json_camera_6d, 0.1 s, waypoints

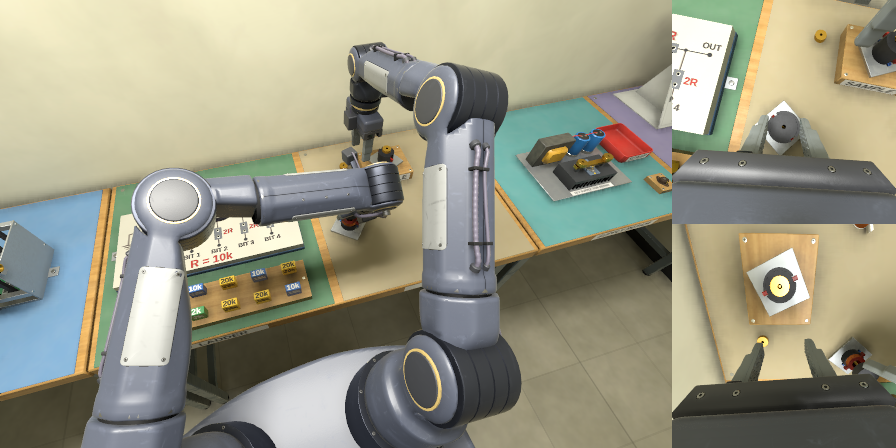R 64 -193 847, -1 60 80, 36 75 -55, 54. L 34 -38 774, -19 11 98, 93 -31 21, 41. Camera 691, 0 -57 -82
{"right": {"position": [0.064, -0.193, 0.847], "rotation": [0.934, -0.281, 0.223, 0.358, 0.751, -0.555], "gripper": 0.054}, "left": {"position": [0.034, -0.038, 0.774], "rotation": [-0.322, -0.946, 0.042, 0.928, -0.306, 0.211], "gripper": 0.041}}

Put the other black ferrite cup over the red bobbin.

{"right": {"position": [0.065, -0.197, 0.851], "rotation": [0.921, -0.319, 0.225, 0.390, 0.757, -0.524], "gripper": 0.054}, "left": {"position": [0.034, -0.038, 0.775], "rotation": [-0.324, -0.945, 0.042, 0.927, -0.309, 0.212], "gripper": 0.035}}
